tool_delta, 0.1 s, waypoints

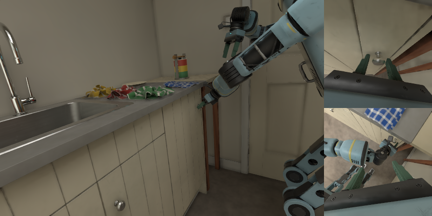R 366 11 963, -32 95 -6, -16 1 99, 80. L 222 309 1069, -56 64 53, 69 0 72, 46. Base. Camera 1064, -3 26 96, 99 12 0

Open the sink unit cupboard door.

R500500501500499500500 L502500502500500501500 B501500500
